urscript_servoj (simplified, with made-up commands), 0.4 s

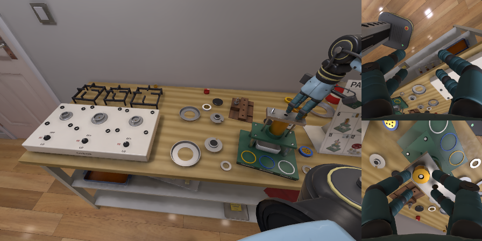R joints 72 115 -70 98 -80 88 69, 290 -604 233, 8 1 -100, -10 100 0, 32, tips 18 -24 131, 19 24 131, -19 23 131, -19 -24 131. L joints 116 70 -75 129 -57 113 87, 303 239 370, 0 0 -100, 94 33 0, 49, tips 19 33 131, 19 -33 131, -19 -33 131, -19 33 131. Torso joints 737. Base. Head -29 46. Camera 122 -40 614, 61 -33 -72, -48 -88 0
right: servoj([1.2511, 2.0067, -1.2223, 1.7046, -1.4008, 1.5331, 1.1972])
right: rq_move(183)
right: set_thumb([0.018, -0.024, 0.131])
right: set_index([0.019, 0.024, 0.131])
right: set_middle([-0.019, 0.023, 0.131])
right: set_ring([-0.019, -0.024, 0.131])
left: servoj([2.0161, 1.2234, -1.3126, 2.2583, -0.9878, 1.9689, 1.5127])
left: rq_move(143)
left: set_thumb([0.019, 0.033, 0.131])
left: set_index([0.019, -0.033, 0.131])
left: set_middle([-0.019, -0.033, 0.131])
left: set_ring([-0.019, 0.033, 0.131])
set_torso([0.737])
set_base([0.000, 0.000, 0.0000])
set_head([-0.4990, 0.8001])

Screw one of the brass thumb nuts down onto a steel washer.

right: servoj([1.3102, 2.0032, -1.2561, 1.7098, -1.3730, 1.6136, 0.1851])
right: set_thumb([0.019, -0.023, 0.131])
right: set_index([0.019, 0.023, 0.131])
right: set_middle([-0.019, 0.024, 0.131])
right: set_ring([-0.019, -0.023, 0.131])
left: servoj([2.0158, 1.2246, -1.3125, 2.2601, -0.9878, 1.9682, 1.5129])
left: rq_move(141)
set_head([-0.4966, 0.8001])
